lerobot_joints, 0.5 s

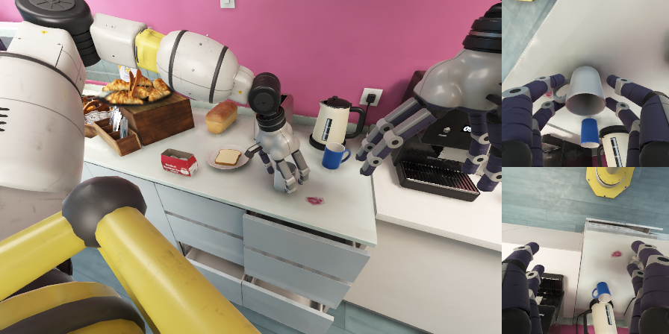R joints 118 11 -94 79 -63 97 131, 675 0 1177, 0 0 -100, -46 89 0, 202, tips 29 -117 235, 29 116 235, -29 116 235, -29 -116 235. L joints -47 131 45 117 -80 55 125, 688 346 962, 28 -12 -95, 39 92 0, 93, tips 29 59 235, 29 -59 235, -29 -59 234, -29 60 234. Torso joints 590. Camera 137 55 1469, 61 51 -61, 64 -77 0
{"right_j1.pos": 118.0, "right_j2.pos": 11.3, "right_j3.pos": -94.3, "right_j4.pos": 78.7, "right_j5.pos": -63.3, "right_j6.pos": 96.6, "right_j7.pos": 130.7, "right_grip.pos": 100, "right_thumb_x.pos": 29.5, "right_thumb_y.pos": -116.6, "right_thumb_z.pos": 234.7, "right_index_x.pos": 29.5, "right_index_y.pos": 116.4, "right_index_z.pos": 234.7, "right_middle_x.pos": -29.5, "right_middle_y.pos": 116.4, "right_middle_z.pos": 234.7, "right_ring_x.pos": -29.5, "right_ring_y.pos": -116.4, "right_ring_z.pos": 234.7, "left_j1.pos": -47.4, "left_j2.pos": 130.6, "left_j3.pos": 45.5, "left_j4.pos": 116.7, "left_j5.pos": -80.5, "left_j6.pos": 55.4, "left_j7.pos": 125.0, "left_grip.pos": 46, "left_thumb_x.pos": 29.2, "left_thumb_y.pos": 59.3, "left_thumb_z.pos": 234.6, "left_index_x.pos": 29.5, "left_index_y.pos": -58.9, "left_index_z.pos": 234.7, "left_middle_x.pos": -29.5, "left_middle_y.pos": -58.7, "left_middle_z.pos": 234.3, "left_ring_x.pos": -29.5, "left_ring_y.pos": 59.5, "left_ring_z.pos": 234.5, "t1.pos": 590.5}

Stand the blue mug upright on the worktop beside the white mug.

{"right_j1.pos": 117.9, "right_j2.pos": 11.3, "right_j3.pos": -94.4, "right_j4.pos": 78.7, "right_j5.pos": -63.4, "right_j6.pos": 96.5, "right_j7.pos": 130.7, "right_grip.pos": 100, "right_thumb_x.pos": 29.5, "right_thumb_y.pos": -116.6, "right_thumb_z.pos": 234.7, "right_index_x.pos": 29.5, "right_index_y.pos": 116.3, "right_index_z.pos": 234.7, "right_middle_x.pos": -29.5, "right_middle_y.pos": 116.3, "right_middle_z.pos": 234.7, "right_ring_x.pos": -29.5, "right_ring_y.pos": -116.3, "right_ring_z.pos": 234.7, "left_j1.pos": -44.9, "left_j2.pos": 129.7, "left_j3.pos": 48.1, "left_j4.pos": 115.5, "left_j5.pos": -76.5, "left_j6.pos": 59.1, "left_j7.pos": 122.1, "left_grip.pos": 44, "left_thumb_x.pos": 29.3, "left_thumb_y.pos": 56.7, "left_thumb_z.pos": 234.5, "left_index_x.pos": 29.5, "left_index_y.pos": -57.7, "left_index_z.pos": 234.7, "left_middle_x.pos": -29.5, "left_middle_y.pos": -57.8, "left_middle_z.pos": 234.3, "left_ring_x.pos": -29.5, "left_ring_y.pos": 58.0, "left_ring_z.pos": 234.5, "t1.pos": 592.1}
